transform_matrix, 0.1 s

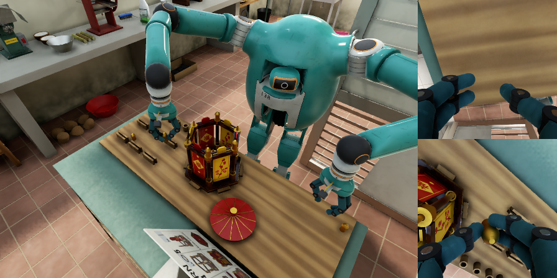R 547 -259 217, 4 -5 -100, 53 -85 7, 8, tips 0 -13 145, 12 9 145, -12 15 147. L 465 288 128, 1 5 -100, -38 -92 -5, 29, tips 0 24 145, 12 -22 147, -12 -22 147. Base. Camera 960 189 776, -60 -39 -70, -52 85 -2
right matrix: 0.849 0.527 0.040 0.547 0.528 -0.847 -0.054 -0.259 0.006 0.067 -0.998 0.217; gripper: 0.008; thumb: 0.000 -0.013 0.145; index: 0.012 0.009 0.145; middle: -0.012 0.015 0.147
left matrix: 0.926 -0.377 0.013 0.465 -0.378 -0.925 0.045 0.288 -0.005 -0.047 -0.999 0.128; gripper: 0.029; thumb: 0.000 0.024 0.145; index: 0.012 -0.022 0.147; middle: -0.012 -0.022 0.147
base: 0.000 0.000 0.000

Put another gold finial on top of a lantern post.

right matrix: 0.825 0.564 0.037 0.534 0.565 -0.823 -0.055 -0.226 0.000 0.066 -0.998 0.250; gripper: 0.000; thumb: 0.000 -0.008 0.144; index: 0.012 0.010 0.145; middle: -0.012 0.008 0.144
left matrix: 0.949 -0.315 0.005 0.456 -0.315 -0.948 0.054 0.333 -0.012 -0.052 -0.999 0.105; thumb: 0.000 0.023 0.146; index: 0.012 -0.023 0.147
